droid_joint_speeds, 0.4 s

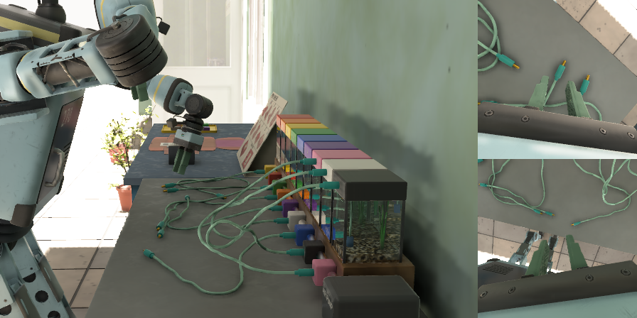R joints 116 40 -61 140 110 -103 77, 284 -138 1174, 19 10 -98, 44 -90 -1, 30. L joints 94 73 -97 107 98 -83 -122, 350 381 894, -31 -16 -94, -44 90 -1, 30. Torso joints 476. Base. Camera 420 -1527 1294, 6 98 -19, 100 -6 1

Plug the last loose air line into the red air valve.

[0.00, 0.00, 0.00, 0.00, 0.00, 0.00, 0.00, 0.73, -0.05, -0.02, -0.02, 0.14, -0.16, -0.04, -0.29, 0.73, 0.000, 0.000, 0.000, 0.000]
